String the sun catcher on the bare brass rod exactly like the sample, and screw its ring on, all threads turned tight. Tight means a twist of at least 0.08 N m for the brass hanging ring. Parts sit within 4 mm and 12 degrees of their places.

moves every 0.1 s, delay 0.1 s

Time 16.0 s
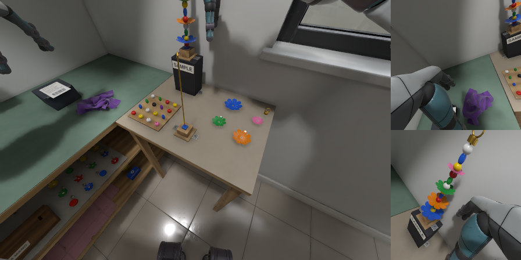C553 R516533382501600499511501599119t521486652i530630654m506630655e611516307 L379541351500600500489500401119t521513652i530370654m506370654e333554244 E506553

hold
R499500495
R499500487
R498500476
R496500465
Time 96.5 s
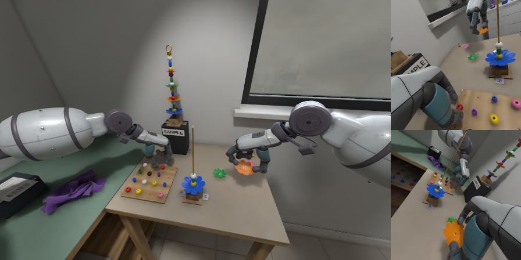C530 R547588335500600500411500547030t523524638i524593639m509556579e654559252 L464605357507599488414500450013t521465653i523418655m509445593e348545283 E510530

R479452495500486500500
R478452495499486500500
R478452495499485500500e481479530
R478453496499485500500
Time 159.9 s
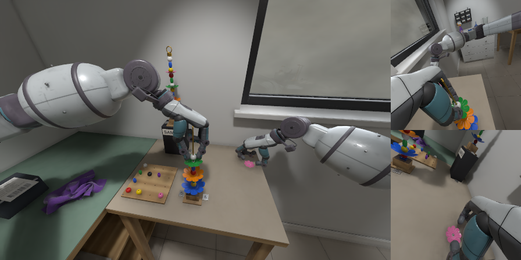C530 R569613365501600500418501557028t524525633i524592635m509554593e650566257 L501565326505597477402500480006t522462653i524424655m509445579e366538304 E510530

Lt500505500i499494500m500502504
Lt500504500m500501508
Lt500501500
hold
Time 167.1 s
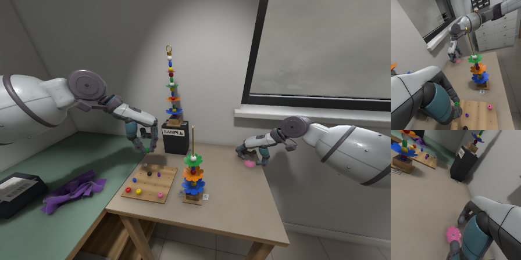C530 R569612365501600500418501557028t524525633i524592635m509554593e650566257 L460570342505599487407500462000t522458653i525430655m508445579e344542277 E510530

L527457489500506500500e517486525
L526457489500505500500
L527456489499505500500
L527457490499506499500
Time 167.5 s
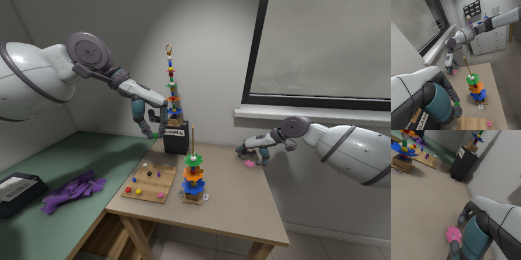C530 R569612365501600500418501557028t524525633i524592635m509554593e650566257 L473549337503599487404500471000t522458653i525430655m508445579e354534291 E510530

L528458490500506499500e524480525
L533465487500504500500t503488497m500499500e525479525
L539473484500503500500e528482525
L541485483e527487523
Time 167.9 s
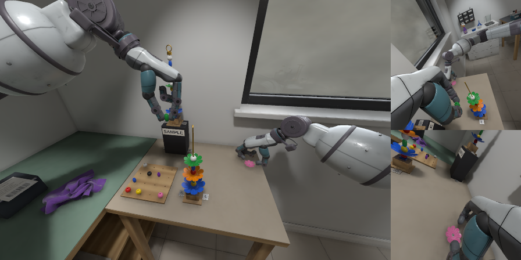C530 R569612365501600500418501557028t524525633i524592635m509554593e650566257 L487532331503599487402500478000t522458653i525430655m508444579e365526302 E510530

L538495485e523491519
L526505489e515497512
L513510494e505500504
L504509498e501503501
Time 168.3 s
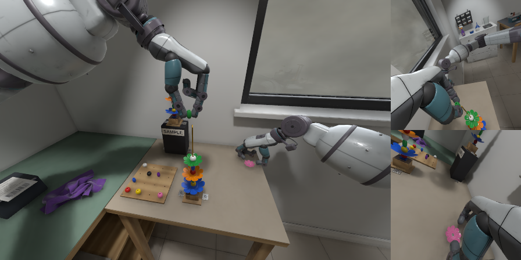C530 R569612365501600500418501557028t524525633i524592635m509554593e650566257 L500530326502599487402499479001t523458653i525430655m508444579e372523307 E510530

hold
hold
hold
L500501501
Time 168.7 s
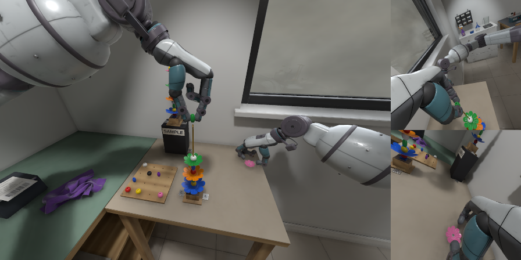C530 R569612365501600500418501557028t524525633i524592635m509554593e650566257 L501532325503599486402500479001t523458653i525430655m508444579e372524307 E510530

L500502502
L500504501t500488496
L500505500
L500506500
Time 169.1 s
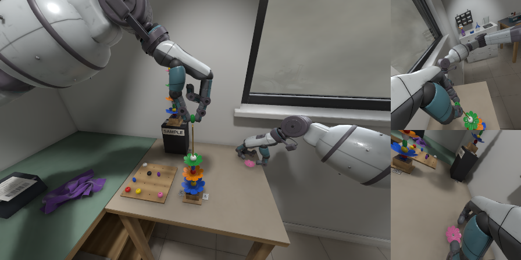C530 R569612365501600500418501557028t524525633i524592635m509554593e650566257 L501533326503599486402500479001t523458653i525430655m508444579e372524307 E510530

L500506500
L500505500
hold
hold
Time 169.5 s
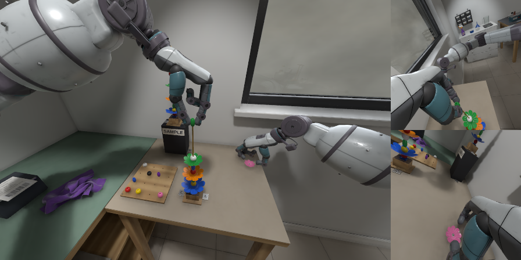C530 R569612365501600500418501557028t524525633i524592635m509554593e650566257 L501535326503599487402500479000t522458653i525430655m508444579e372526307 E510530

L500508501499500500500
L500518501497500500500
L500528501495500499500
L499535502494500498500e494516496
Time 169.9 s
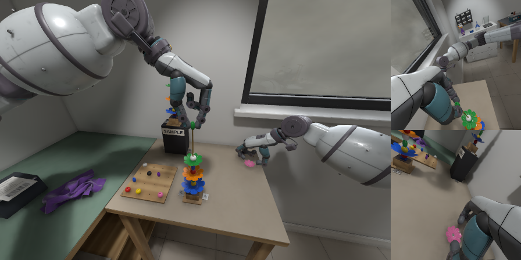C530 R569612365501600500418501557028t524525633i524592635m509554593e650566257 L501540326503599484402500479000t522458653i525430655m508444579e371530307 E510530

L499539502495500499500
L499537501496500499500
L500529500
L500520500t501491498i501509497
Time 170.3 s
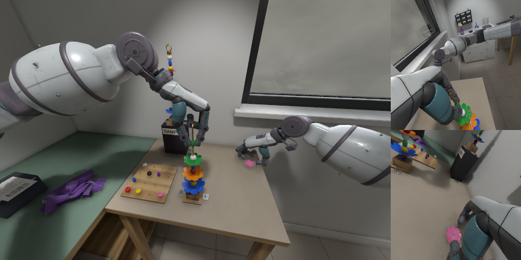C530 R569612365501600500418501557028t524525633i524592635m509554593e650566257 L501556326505597477402500479001t522458653i525430655m508444579e368537306 E510530

L500511500500500500500t500497499i500503499
Lt500501500i500499500
hold
Li500499500
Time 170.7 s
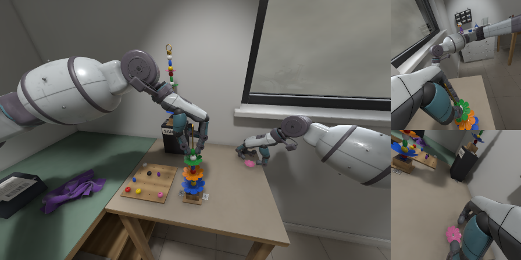C530 R569612365501600500418501557028t524525633i524592635m509554593e650566257 L501560326505597476402500479002t522459653i524429655m508444579e368539305 E510530

Lt500501500
Lt500503500i500497500
Lt500507500i499491499m500501503
Lt500508500i499490499m500501504
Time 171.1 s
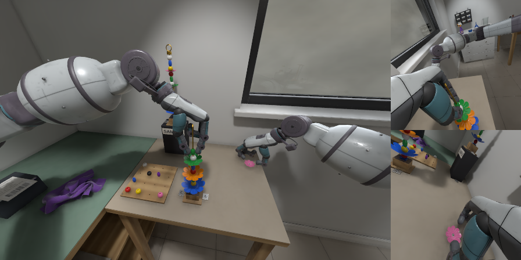C530 R569612365501600500418501557028t524525633i524592635m509554593e650566257 L501560326505597477402500479006t522462653i524427655m508444579e368539305 E510530

Lt500504500i499493500m500501509
Lm500500505
Lt500499500
Lm500500503
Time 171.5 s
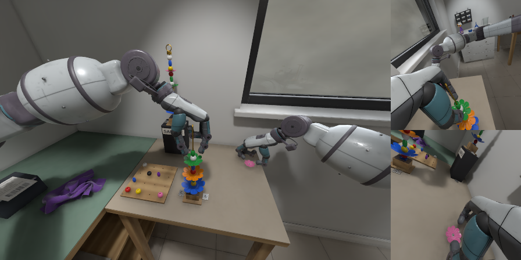C530 R569612365501600500418501557028t524525633i524592635m509554593e650566257 L501560326505597477402500479015t522467653i523418655m509445587e368539305 E510530

Lm500500503
hold
Lm500500503
hold
L500499501
L498494509m500500502
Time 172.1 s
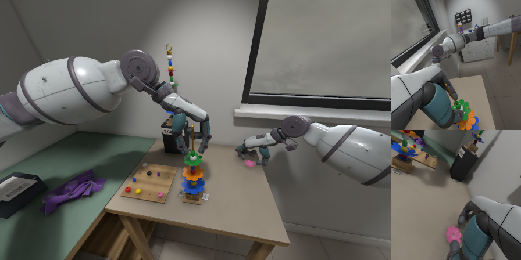C530 R569612365501600500418501557028t524525633i524592635m509554593e650566257 L501560326505597477402500479014t522466653i523418655m509445592e368539305 E510530

L495489519
L488493527500499500500e499497499
L480503529500498500500e492500493
L469516516501496500500e478506480
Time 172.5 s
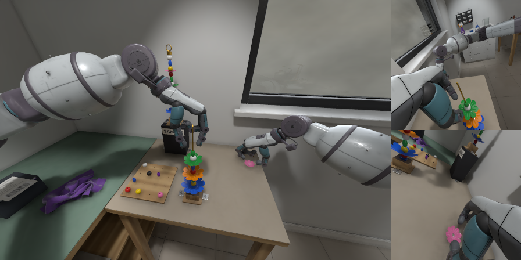C530 R569612365501600500418501557028t524525633i524592635m509554593e650566257 L497558335505597477402500478014t522466653i523418655m509445593e367538305 E510530

L460527501502494501500e467510468
L456531492503493501500e463509460
L457531491503493501500
L457532492502493501500
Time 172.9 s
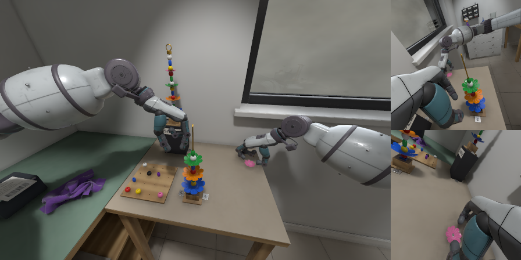C530 R569612365501600500418501557028t524525633i524592635m509554593e650566257 L483567336506598479404500471014t522466653i523418655m509445593e356541293 E510530

L457533493502494501500
L457532493502494501500
L458531492502493501500
L458531492502493501500
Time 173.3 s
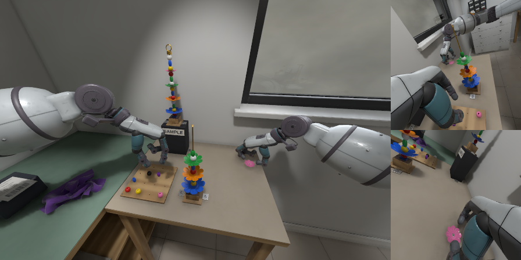C530 R569612365501600500418501557028t524525633i524592635m509554593e650566257 L464581333507598483408500462014t522466653i523418655m509445593e342544273 E510530

L458532492502494501500
L459532492502494501500
L462530494501494501500
L472526495
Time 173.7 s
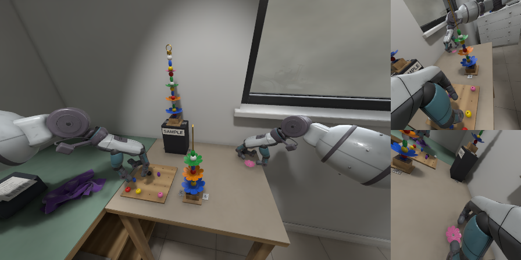C530 R569612365501600500418501557028t524525633i524592635m509554593e650566257 L446595330507599487412501453014t522466653i523418655m509445593e332543253 E510530

L482522497500499501500
L492513499
hold
hold
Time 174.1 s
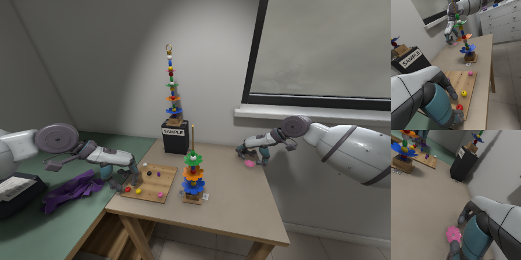C530 R569612365501600500418501557028t524525633i524592635m509554593e650566257 L437604329507599488413500450014t522466653i523418655m509445593e330541245 E510530

hold
hold
hold
L500502501
L500505501
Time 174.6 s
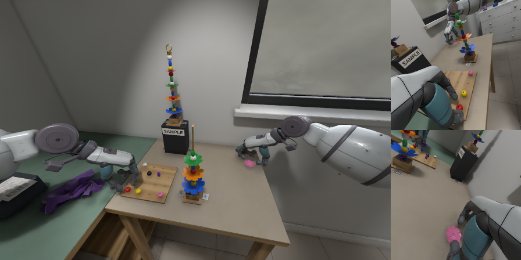C530 R569612365501600500418501557028t524525633i524592635m509554593e650566257 L437604329507599488413500450014t522466653i523418655m509445593e330542245 E510530

L500506500
L500506500
L500506500
L499506500
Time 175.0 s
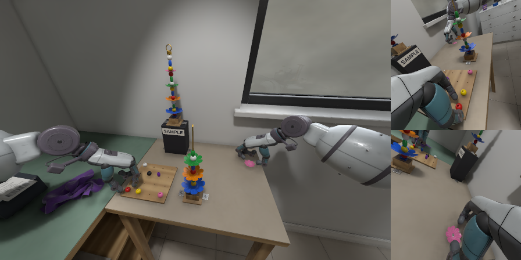C530 R569612365501600500418501557028t524525633i524592635m509554593e650566257 L437606329507599488413500450014t522466653i523418655m509445593e330542245 E510530

L499506500
L500506500
L501506500
L500500500
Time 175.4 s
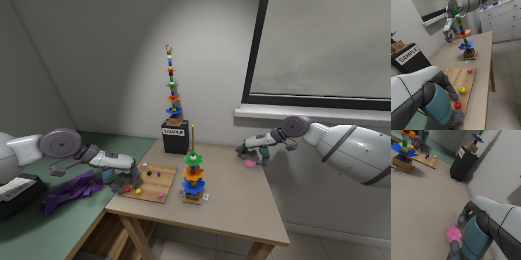C530 R569612365501600500418501557028t524525633i524592635m509554593e650566257 L437609329507599488413500450014t522466653i523418655m509445593e330542245 E510530

Li499499500
hold
hold
hold
